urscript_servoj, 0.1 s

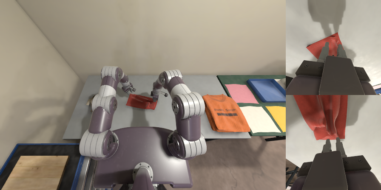R joints -10 46 42 67 0 25 -70, 477 -118 874, 0 0 -100, 98 -18 0, 20. L joints -4 76 -10 84 10 25 39, 560 135 877, 9 -8 -99, 69 -71 12, 30. Torso joints 824. Base. Head 0 57. Camera 14 0 1686, 54 0 -84, 0 -100 0
servoj([-0.1702, 0.8040, 0.7323, 1.1653, -0.0031, 0.4402, -1.2193]) # right
rq_move(201) # right
servoj([-0.0727, 1.3349, -0.1790, 1.4610, 0.1830, 0.4366, 0.6804]) # left
rq_move(174) # left
set_torso([0.824])
set_base([0.000, 0.000, 0.0000])
set_head([-0.0015, 1.0018])

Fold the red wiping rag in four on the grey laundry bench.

servoj([-0.1801, 0.7954, 0.7465, 1.1803, -0.0027, 0.4216, -1.2045]) # right
rq_move(205) # right
servoj([-0.0636, 1.3348, -0.1684, 1.4650, 0.2136, 0.4389, 0.4956]) # left
set_base([0.000, 0.000, 0.0001])
